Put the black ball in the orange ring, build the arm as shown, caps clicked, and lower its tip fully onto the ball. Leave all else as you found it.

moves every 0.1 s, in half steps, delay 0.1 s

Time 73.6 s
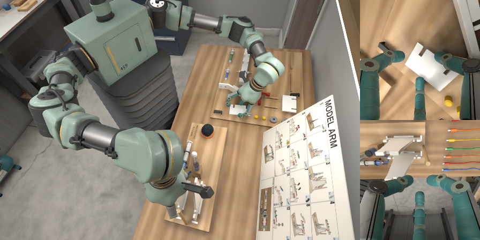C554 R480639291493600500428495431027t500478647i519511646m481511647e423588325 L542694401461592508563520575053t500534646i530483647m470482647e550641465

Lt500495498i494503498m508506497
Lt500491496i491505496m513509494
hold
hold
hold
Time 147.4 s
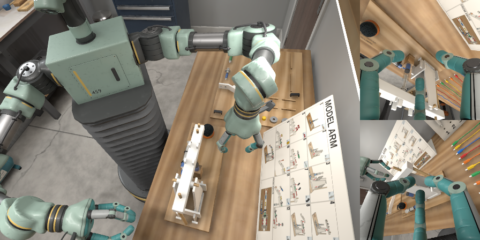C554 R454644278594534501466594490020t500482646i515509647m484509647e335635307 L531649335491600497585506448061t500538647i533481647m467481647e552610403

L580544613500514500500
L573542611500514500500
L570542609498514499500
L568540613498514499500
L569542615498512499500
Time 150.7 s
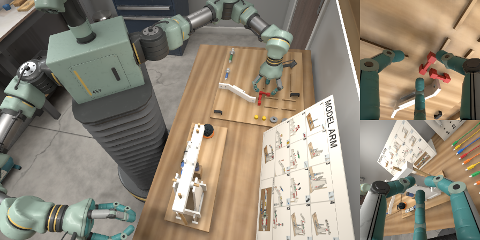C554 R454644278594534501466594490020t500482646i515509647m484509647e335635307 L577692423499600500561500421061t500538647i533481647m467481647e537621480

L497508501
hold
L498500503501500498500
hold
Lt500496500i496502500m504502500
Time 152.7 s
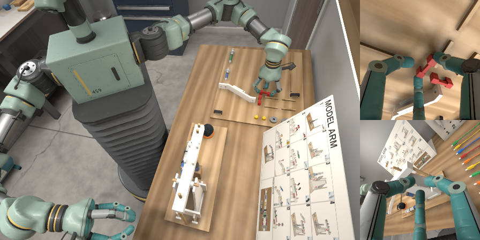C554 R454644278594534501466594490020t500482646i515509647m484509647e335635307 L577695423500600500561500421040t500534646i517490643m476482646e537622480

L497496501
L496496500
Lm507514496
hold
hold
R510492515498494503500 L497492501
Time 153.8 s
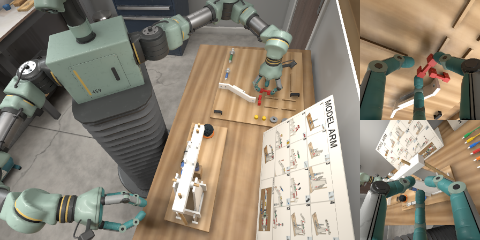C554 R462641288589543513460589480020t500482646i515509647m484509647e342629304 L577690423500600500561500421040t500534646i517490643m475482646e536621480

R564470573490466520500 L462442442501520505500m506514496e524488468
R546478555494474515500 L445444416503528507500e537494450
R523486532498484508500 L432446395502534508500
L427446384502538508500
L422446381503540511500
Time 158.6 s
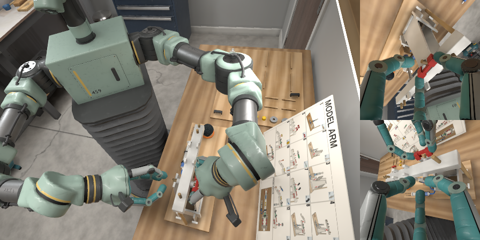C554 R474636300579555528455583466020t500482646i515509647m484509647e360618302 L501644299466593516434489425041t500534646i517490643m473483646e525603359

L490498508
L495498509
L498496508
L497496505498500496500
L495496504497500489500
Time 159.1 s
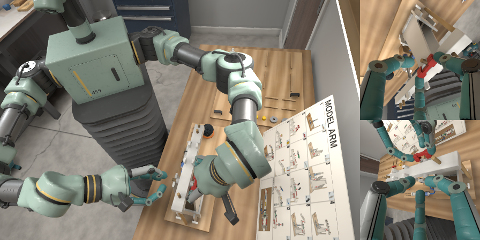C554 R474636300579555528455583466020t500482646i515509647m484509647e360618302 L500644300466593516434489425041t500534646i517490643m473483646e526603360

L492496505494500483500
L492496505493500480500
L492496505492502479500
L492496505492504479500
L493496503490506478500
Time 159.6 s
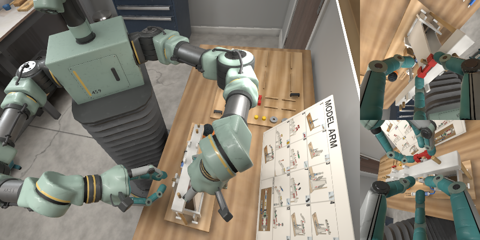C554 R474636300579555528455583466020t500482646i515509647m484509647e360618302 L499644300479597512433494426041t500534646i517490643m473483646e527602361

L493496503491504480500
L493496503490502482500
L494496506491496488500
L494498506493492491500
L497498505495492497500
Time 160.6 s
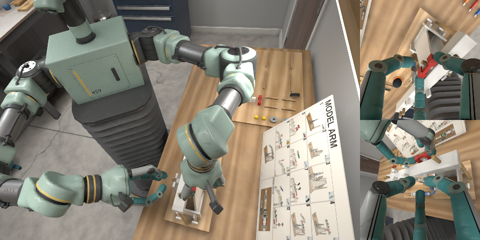C554 R474636300579555528455583466020t500482646i515509647m484509647e360618302 L499644300492600502431497427041t500534646i517490643m473483646e529601363

L496498502
hold
hold
Lt500495499m505506498
Lt500499500m501500500
Lt500502500i501499500m499499500
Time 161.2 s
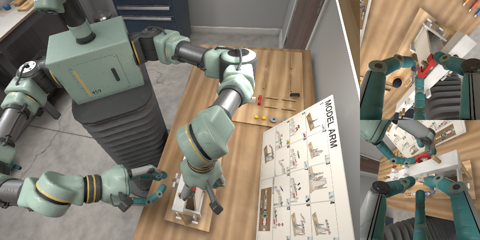C554 R474636300579555528455583466020t500482646i515509647m484509647e360618302 L499644300492600503432497427041t500535646i517490643m473483647e528602363

Lt500503500i503498500m497499500
L498496503t500503500
hold
Lm498500500
Lt500498500i501500500
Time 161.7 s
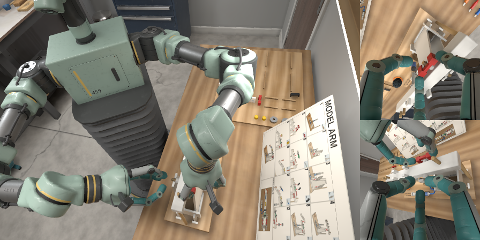C554 R474636300579555528455583466020t500482646i515509647m484509647e360618302 L499644300492600503432497427047t500538647i519489643m471482647e528602363

Lt500497500
L499498502
hold
hold
hold
hold
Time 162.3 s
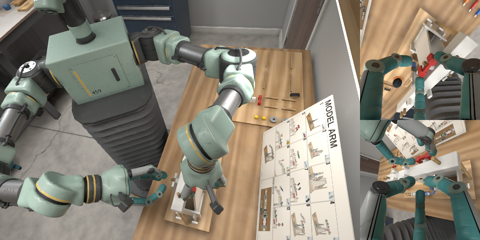C554 R474636300579555528455583466020t500482646i515509647m484509647e360618302 L499644300492600503432497427047t500536647i520489643m469482647e529602363

L498488503
L498480503t500500499
L498472503
L498472503t500496500i503498504m503503500
L495480501498502496500t500489501i502499504m510506500
L490488501496504491500m510506500
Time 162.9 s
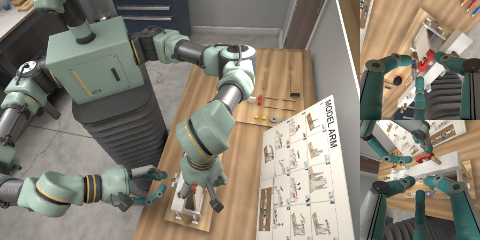C554 R474636300579555528455583466020t500482646i515509647m484509647e360618302 L499640300492600502432497427046t500534646i522488645m471483647e528600363

L488494500496506488500t500489500i497501501m510506500
L488496500496506488500t500494500i496502500m505503500
L490496501t500497499i496502499m504502499
Lt500491496i487508494m512507494
Lt500497499i497502499m504502499
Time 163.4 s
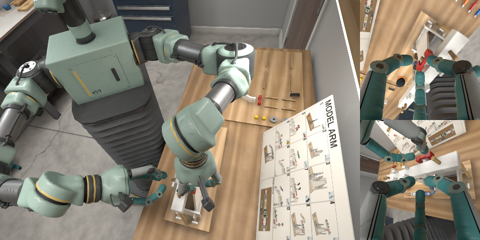C554 R474636300579555528455583466020t500482646i515509647m484509647e360618302 L498639300499600500429500429027t500521646i519489646m482489646e527598362

Lt500493498i493504497m508505497
Lt500504502i505497503m494497503
Lt500504502
hold
Lm497498501
hold
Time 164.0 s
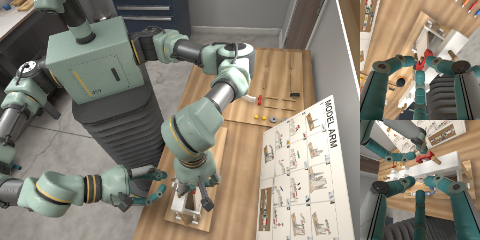C554 R474636300579555528455583466020t500482646i515509647m484509647e360618302 L498639300499600500429500429024t500520646i517490646m483490646e527597362

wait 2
L498504503499500497500
L500510504
L500514504
L498514503
L498514503
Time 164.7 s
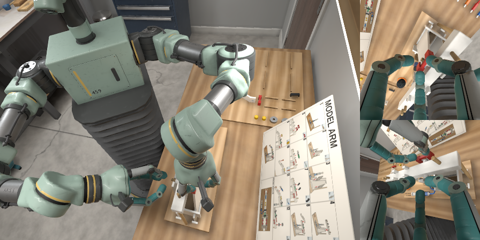C554 R474636300579555528455583466020t500482646i515509647m484509647e360618302 L498641300501600500429500429025t500521647i518490646m482490646e527598362

L498514503
L498518503
L499522502
L502528501
L502532501
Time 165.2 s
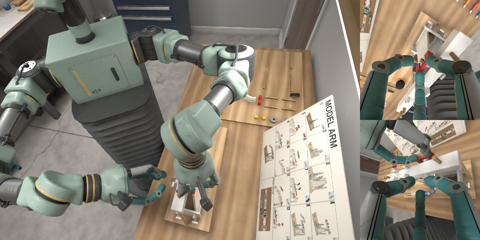C554 R473636301579555528455583466020t500482646i515509647m484509647e360618302 L497642300500600499429499429025t500520646i518490646m482489646e527600362

Lt500501501m500501502
Li499501500m499500502
L503520502t500498499i495503498m503503499
L503510502t500494498i491505496m507505497
L503500502
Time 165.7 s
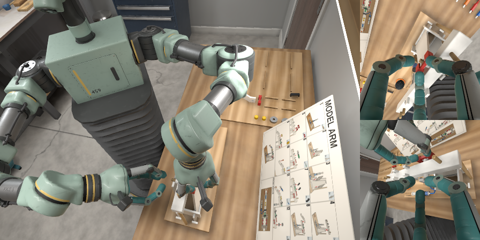C554 R473636301579555528455583466020t500482646i515509647m484509647e360618302 L497642300500600499429499429022t500519645i515491646m483489645e527600362

L501484503i494503497m505504498
L499458506t500506503i507496503m495497503
L499438506
L497446505
L496470502
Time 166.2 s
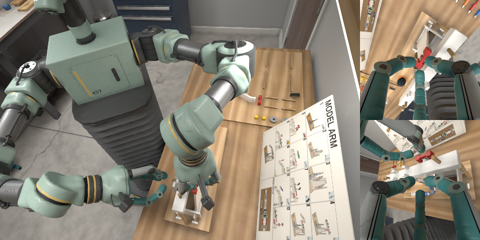C554 R474636300579555528455583466020t500482646i515509647m484509647e360618302 L498636300500600500429500429022t500520646i515491646m484490646e526596363

hold
L499496502
hold
hold
hold
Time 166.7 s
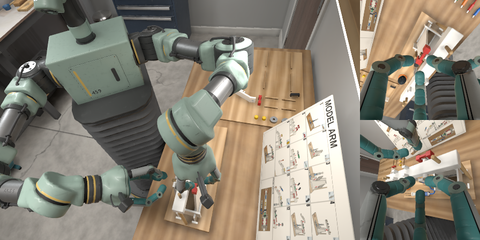C554 R474636300579555528455583466020t500482646i515509647m484509647e360618302 L498634300501600500429500429025t500521647i517490646m482489646e525593363

R498488503
R498478503
R498460503
R498450503
R499450502
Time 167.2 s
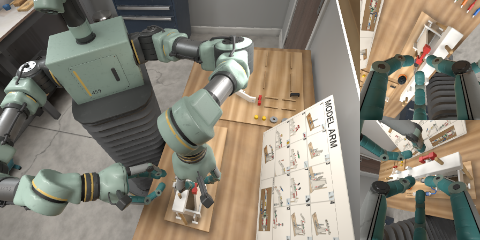C554 R474632301579555528455583466020t500482646i515509647m484509647e360616302 L498634300501600500429500429025t500521647i517490646m482489646e526593363

R498460503
R498476503
hold
hold
hold
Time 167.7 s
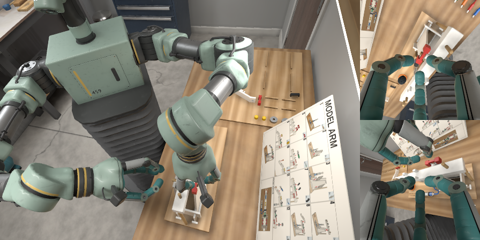C554 R474626301579555528455583466020t500482646i515509647m484509647e361612303 L498634300501600500429500429025t500521647i517490646m482489646e526593363

B500500501
B497503510
B491507527
B485511545
R506494513 B481513557
B480515561
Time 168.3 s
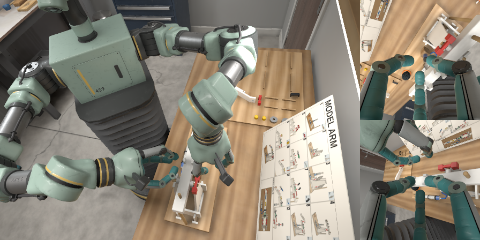C554 R485626311576554535458583463020t500482646i515509647m484509647e371612303 L510634313501600500436501423025t500521647i517490646m482489646e531593376

B481514557
B485511545
B490507528
hold
hold
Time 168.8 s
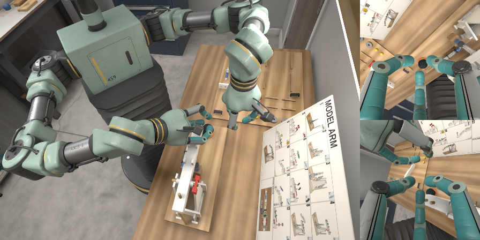C554 R505626336569555547464582456020t500482646i515509647m484509647e396612309 L529634342500600499449500414025t500521647i517490646m482489646e539593408

R495498497500500500500
R500498504
hold
hold
hold
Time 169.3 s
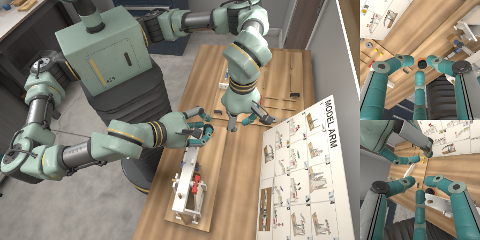C554 R505626335569555547464582456020t500482646i515509647m484509647e396611309 L529634341501600500449500414025t500521647i517490646m482489646e540593408

hold
hold
hold
hold
hold
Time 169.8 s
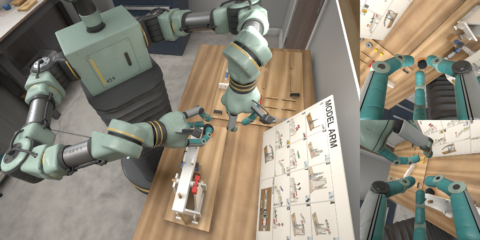C554 R505626335569555547464582456020t500482646i515509647m484509647e396611309 L529634341501600500449500414025t500521647i517490646m482489646e540593408

L507506516500502500500t500502500i503498500m497499500
L517518531500504500500t500511500i510494500m490495500
L535540558500506500500t500517500i515491500m485492500
L549556583500508500500
L558564598500510500500
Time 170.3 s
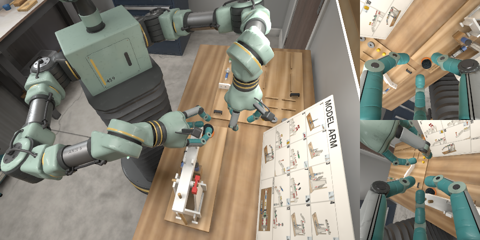C554 R505626335569555547464582456020t500482646i515509647m484509647e396611309 L532639347501600500447500415049t500534647i528484647m472484646e543596413

L561568601500512500500i504498500
L564570603500512500500
L565572606500512500500
L565574609502512501500
L565574609502512501500
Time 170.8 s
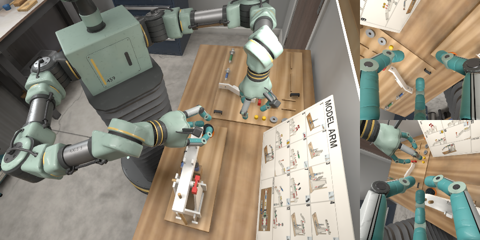C554 R505626335569555547464582456020t500482646i515509647m484509647e396611309 L547654369501600499440500420060t500538647i533481647m467481646e553606436

L565574609502512501500
L566574607500512500500
L563572605500512500500
L561570601500512500500
L560566599500510500500
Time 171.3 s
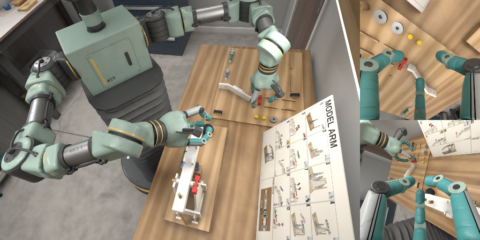C554 R505626335569555547464582456020t500482646i515509647m484509647e396612309 L561671392500600500433500426061t500538647i533481647m467481646e555615460

L559564596500510500500
L549554583501508498500
L534538560501506498500
L517520534
L506506513500502500500
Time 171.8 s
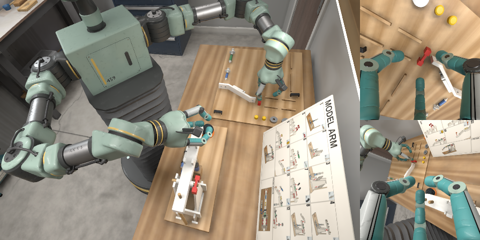C554 R505626335569555547464582456020t500482646i515509647m484509647e396612309 L572683410500600500428500430061t500538647i533481647m467481646e552619477

hold
L497496501
hold
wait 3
L497496498
hold
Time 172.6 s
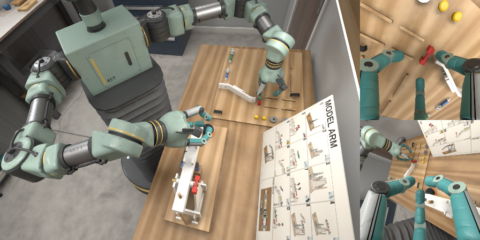C554 R505626335569555547464582456020t500482646i515509647m484509647e396612309 L573684411500600500428500431061t500538647i533481647m467481646e552620478

hold
L497496501
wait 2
L497500501
L497508501
L497522501
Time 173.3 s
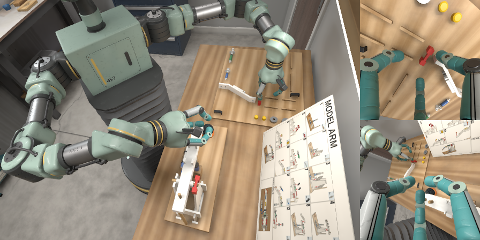C554 R505626335569555547464582456020t500482646i515509647m484509647e396612309 L573685410500600500428500431061t500538647i533481647m467481646e552620478

L498532499498500499500
L498538499
L498536499
L497530501
L496524502
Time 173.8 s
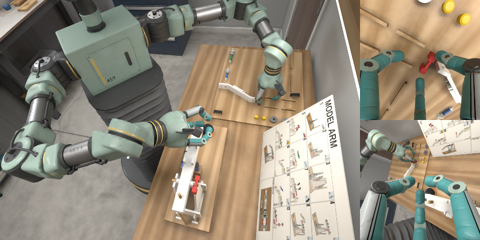C554 R505626335569555547464582456020t500482646i515509647m484509647e396612309 L573692410500600500428500431061t500538647i533481647m467481646e552622477

L496516502
L497508501
hold
L497498501
hold
Lt500491500i493504500m507504500
